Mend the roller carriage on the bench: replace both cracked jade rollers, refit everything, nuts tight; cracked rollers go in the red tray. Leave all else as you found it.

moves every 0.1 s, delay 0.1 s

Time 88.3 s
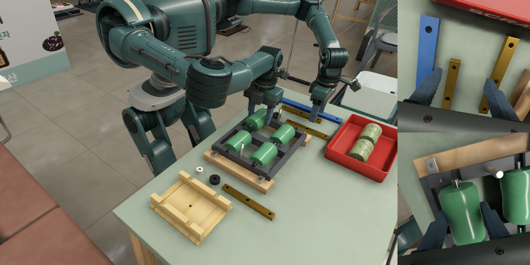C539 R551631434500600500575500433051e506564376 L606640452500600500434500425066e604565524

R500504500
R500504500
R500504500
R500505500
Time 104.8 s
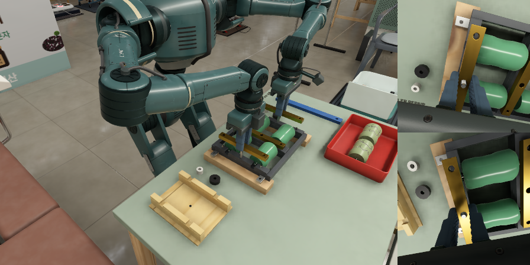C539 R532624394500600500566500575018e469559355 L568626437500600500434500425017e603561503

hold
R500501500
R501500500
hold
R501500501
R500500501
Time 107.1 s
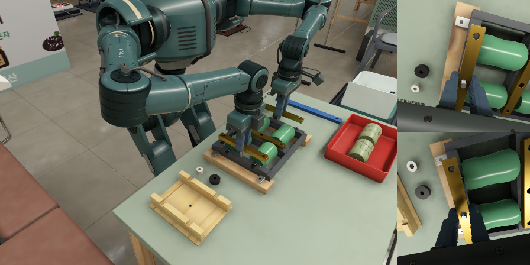C539 R532625394500600500566500575018e469559355 L568626437500600500434500425017e603561503

R500511500 L500511500
R499512500 L500512501
R499512500 L500512501
R500510500 L500510500
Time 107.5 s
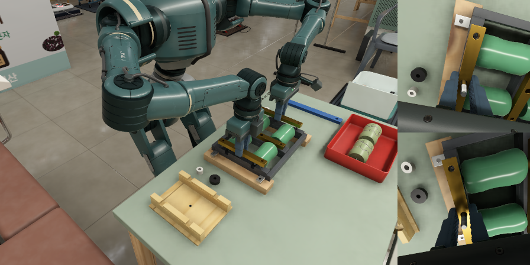C539 R532630394500600500566500575018e470562355 L568631438500600500434500425017e603564503

R500507501 L500507499
R500504501 L500504500
R500501500
L500500500
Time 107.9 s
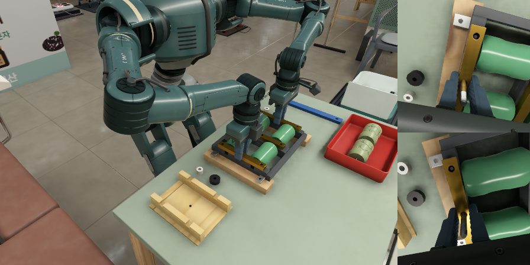C539 R532633394500600500566500575018e470564355 L568634437500600500434500425017e603566503

hold
hold
R500501500500500500516 L500500500500500500522
R500500500 L500499500
hold
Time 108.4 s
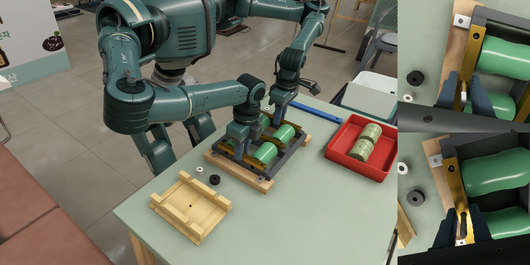C539 R532633394500600500566500575027e470564355 L568634437500600500434500425026e603566503

R500498500 L500498500
R500493500 L500493501
R500486500 L500486501
R500479500 L500479500
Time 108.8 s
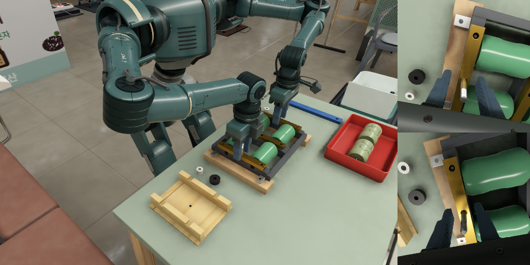C539 R532631394500600500566500575034e470563355 L568632438500600500434500425039e603565503

R500475500 L500474500
R500474499 L500473500
R499475499e496484499 L501475501
R491483499500499500500 L507484508
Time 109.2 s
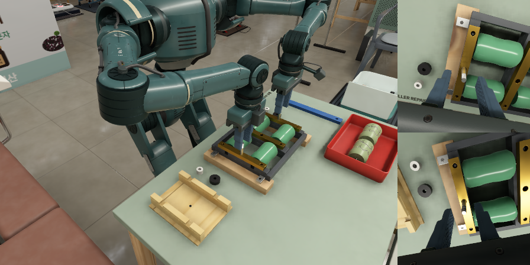C539 R532620394501600500566500575034e469558355 L568621437500600500434500424039e603560504

R481493498500498500500 L516494516
R470504496500498500500 L525501524500501500500
R462512495500498500500 L532505530
R459521496500498500500 L534509533
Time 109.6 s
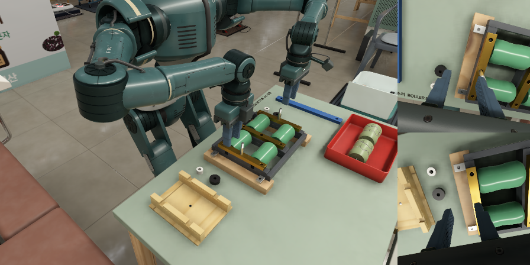C539 R521618393501600500564500577034e461556353 L577618446500600500434500425039e604558513

R462527496500498500500 L535510533
R468530496500498501500 L535510533e493500540
R475530497500498501500 L534510533e491500539
R484525498 L533509531e491500533
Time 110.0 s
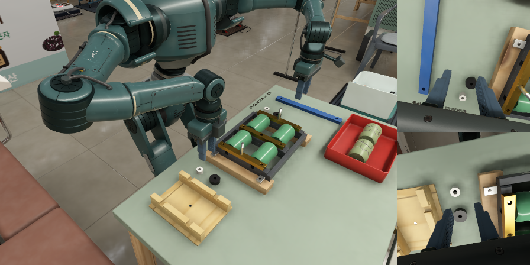C539 R506630391501600499562500579034e444561353 L592623460500600500434500425039e603559532

R491519499 L529509528
R495512499 L523507522
R498506499 L515504515
L509502508
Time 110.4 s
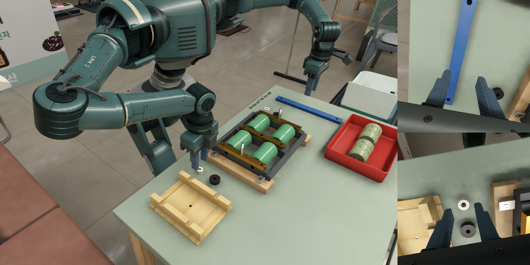C539 R502638391500600499561500579034e440565354 L604626471499600500434500425039e599560545

R500501500 L505501504
L503501502
hold
hold
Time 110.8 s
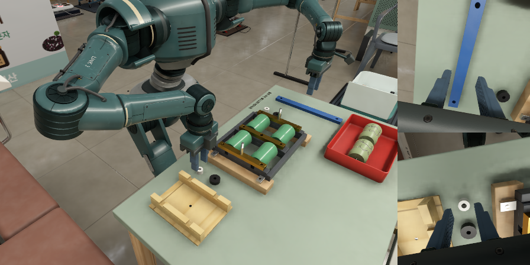C539 R502638391500600499561500579034e440565354 L606627473500600500434500425039e598560547

hold
L499506500
L499513500
L500520500
L501523499
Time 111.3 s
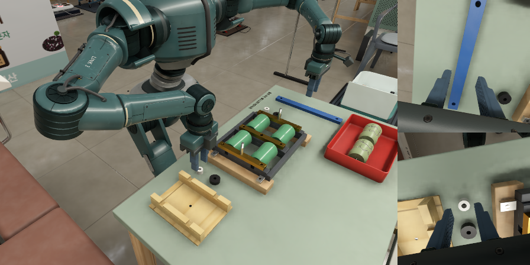C539 R502638391500600499561500579034e440565354 L606630473500600500434500425039e598561546

L501525500
L500524500
L500522500
L500519500
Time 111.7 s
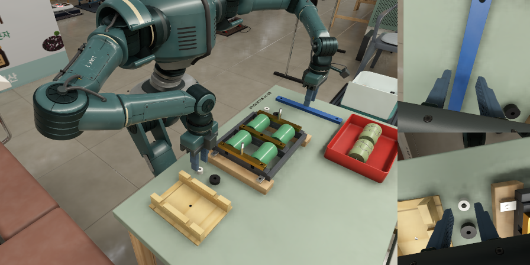C539 R502638391500600499561500579034e440565354 L606640473500600500434500425039e599564545

L500513500
L500507500
L500503500
L500501500
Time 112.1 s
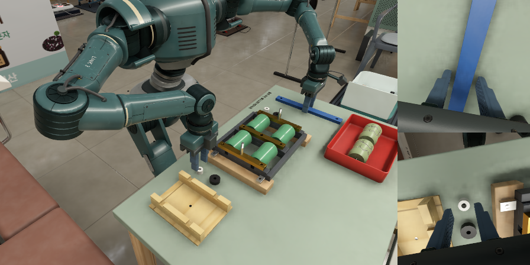C539 R502638391500600499561500579034e440565354 L606646473500600500434500425039e599566543

hold
hold
L500500500500500499480
hold
hold
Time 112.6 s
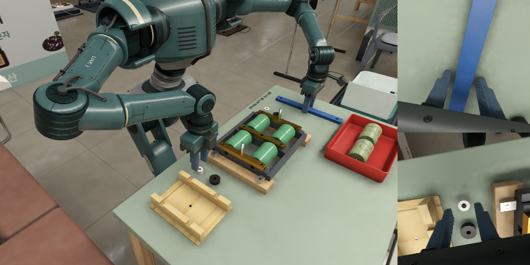C539 R502638391500600499561500579034e440565354 L606647473500600500434500425039e599566543

hold
hold
hold
L500497500
L500492500
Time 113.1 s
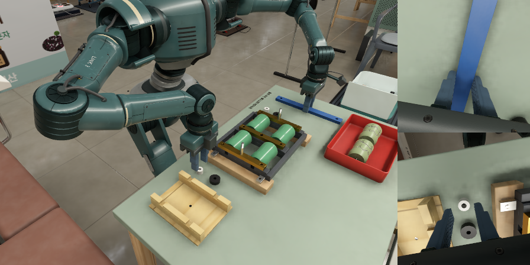C539 R502638391500600499561500579034e440565354 L606647473501600500434501425025e599566543

L498481498500503500500
L495470496500508500500e500487503
L490462490500516500500
L482461482500524501500
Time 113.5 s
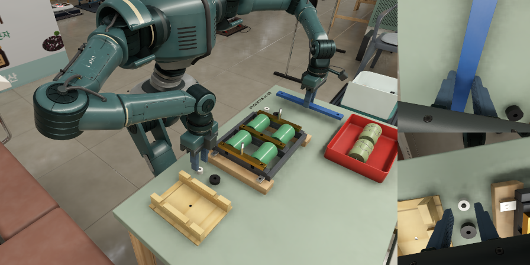C539 R502638391500600499561500579034e440565354 L605639472501600500429500429025e599563544

L475466474500528501500
L470473469500529500500
L468479467500527500500
L466484466500525500500
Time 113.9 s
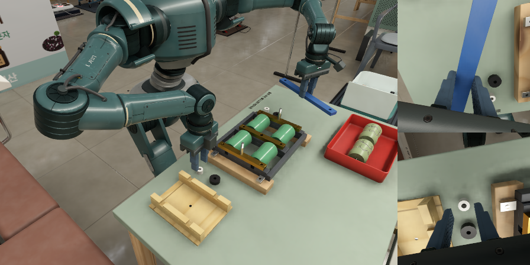C539 R502638391500600499561500579034e440565354 L595624462500600500407500463025e602559536

L465487464500524500500e507494456
L465490464500523500500e504493454
Re501499500 L465493464500523500500e501495453
L464496464500524500500e498498453
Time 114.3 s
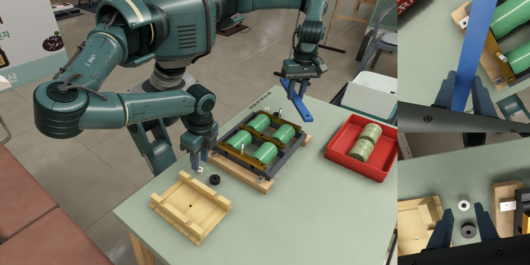C539 R502638391500600499561500579034e440564354 L579618446500600500400500500025e604557517

L465498463499524500500e494499452
L465499463499524500500e490500451
L466500465500525500500e488501455
L468502468500525500500e486502459
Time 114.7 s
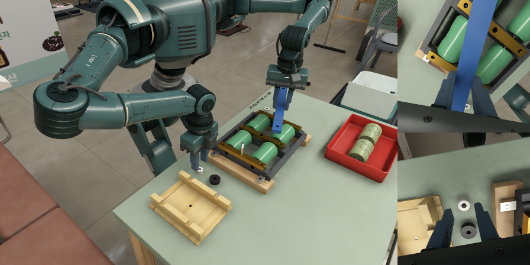C539 R502638391500600499561500579034e440564353 L563617430500600500407500537025e601556495

L474503473500521501500e486503466
L481503480499514501500e488502475
L488503488499508500500
L493502493
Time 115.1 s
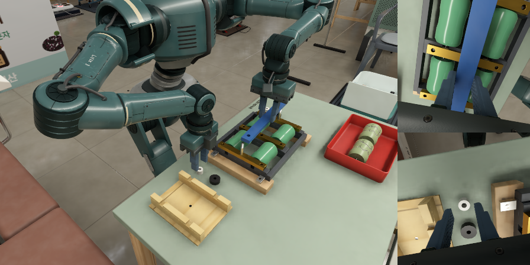C539 R502638391500600499561500579034e440564353 L551619418500600500423499564025e595557479

L496500496500501500500
hold
hold
hold
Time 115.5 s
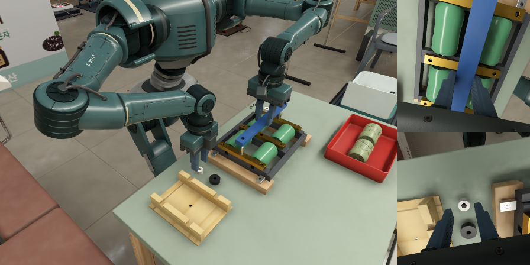C539 R502638391500600499561500579034e440564353 L549619416500600500425500566025e594557477

L500501500
L500503500
L500504500
L500504500
L500504500
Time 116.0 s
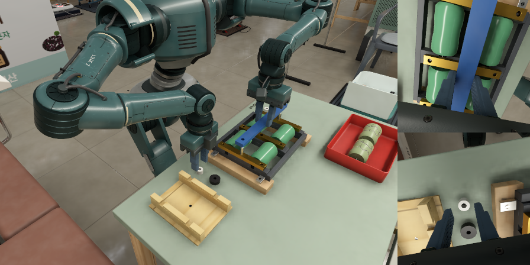C539 R502638391500600499561500579034e440564353 L549621416500600500425500566025e594558477

L500504500
L500504501
L500504501
L500504500
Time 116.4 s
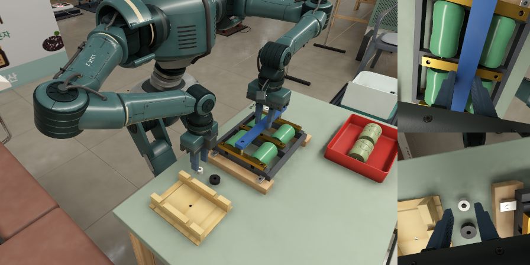C539 R502638391500600499561500579034e440564353 L549623416500600500425500566025e594559477

L500504500
L500504500
L500504500
L500503500
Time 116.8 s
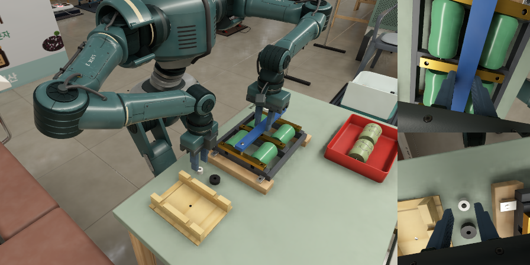C539 R502638391500600499561500579034e440564353 L549625417500600500425500566025e593560477

L500502500
hold
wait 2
L500499500
hold
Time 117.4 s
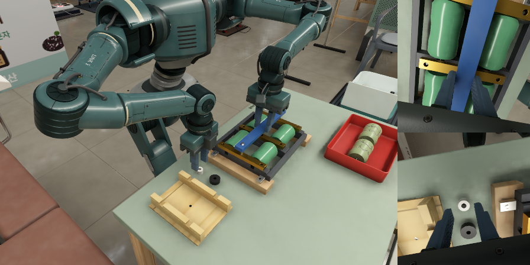C539 R502638391500600499561500579034e440564353 L549625416499600499425500566025e594561477

L500501500
L500502500
hold
hold
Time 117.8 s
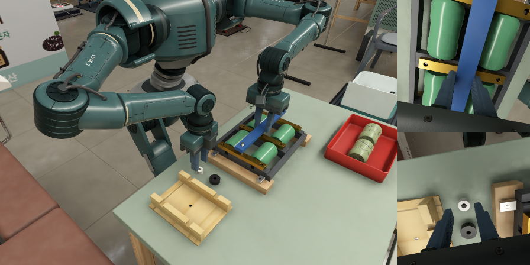C539 R502638391500600499561500579034e440564353 L549626416500600500425500566025e593561477

L500503500
L500507500
L500510500
L500511500
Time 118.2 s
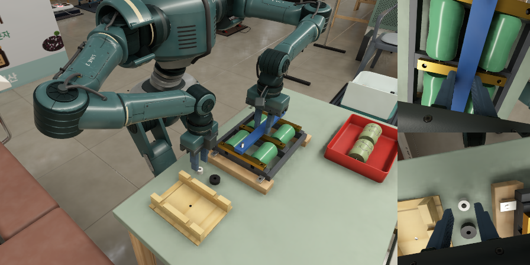C539 R502638391500600499561500579034e440564353 L549627416500600500425500566025e593562476

L500508500
L500504500
hold
L500501500
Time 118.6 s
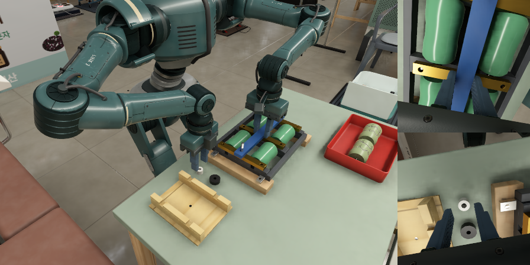C539 R502638391500600499561500579034e440564353 L549631416500600500425500566025e593564476

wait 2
L500501500500500500512
hold
L500500500
hold
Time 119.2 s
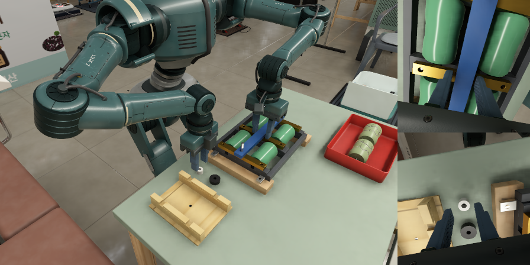C539 R502638391500600499561500579034e440564353 L549631416500600500425500566037e593564476

hold
L500497500
L500489500
L501481501500497500500
L502479508500485500500
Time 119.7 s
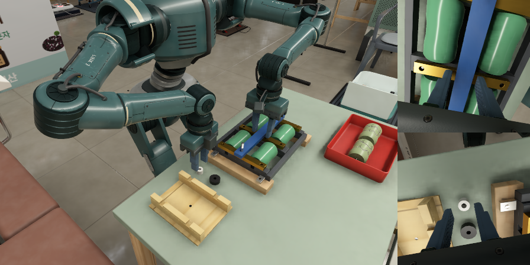C539 R502638391500600499561500579034e440564353 L549629416500600500425500566037e593563476

L505481517500471500500
L509484529500461501500
L512487540500457501500
L514492547500457500500
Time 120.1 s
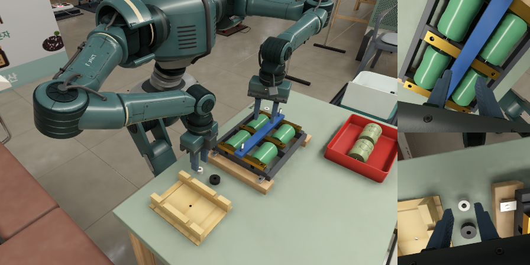C539 R502638391500600499561500579034e440564353 L551621424500600500405500532037e597559484

L514498550501459500500
L515504550501460500500e510500550
L515510550501461500500e506501554
L514517548500462500500
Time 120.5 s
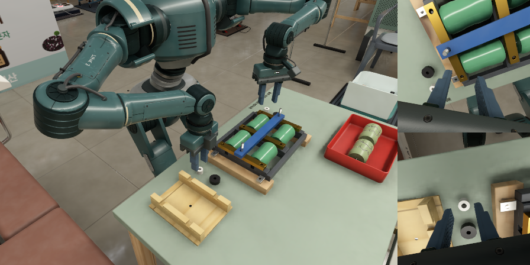C539 R502638391500600499561500579034e440564353 L558619445500600500405500470037e604558505

L513524545500463500500
L511529539501467500500
L509531531501472500500
L507527521501481500500
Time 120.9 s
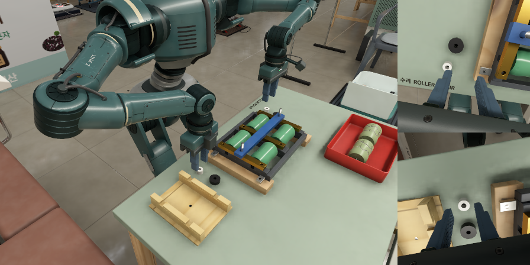C539 R502638391500600499561500579034e440564354 L564629465500600500435500424037e603563529

L504521512500491500500
L502513506500496500500
L501508503
hold
